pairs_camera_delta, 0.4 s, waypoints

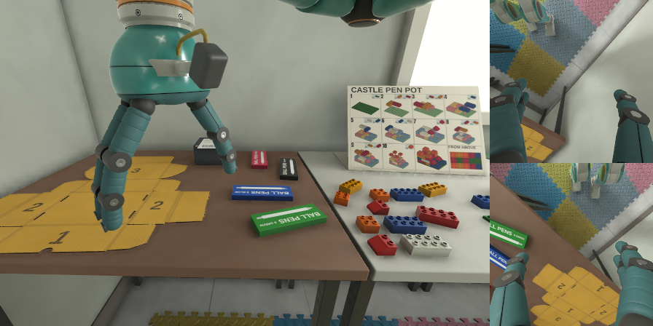R -73 21 237, 1 93 38, -70 27 -66, 126, tips 0 -75 146, 12 74 147, -12 74 147. L -413 119 -33, 0 93 37, -82 21 -53, 126, tips 0 75 145, 12 -74 147, -12 -74 147. Base. Head -52 22. Camera 1068, 0 -93 -37

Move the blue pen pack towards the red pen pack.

R: position x=+0 y=+0 z=+1 rotation rx=-0.2 ry=+0.4 rz=+0.7 thumb thumb_x=+0 thumb_y=+0 thumb_z=+0 index index_x=+0 index_y=+0 index_z=+0 middle middle_x=+0 middle_y=+0 middle_z=+0 | L: position x=+1 y=+0 z=+0 rotation rx=+0.0 ry=+0.0 rz=+0.1 | base forward=+73 left=+1 turn_left=-14.0 | head pan=+0.4 tilt=-1.0
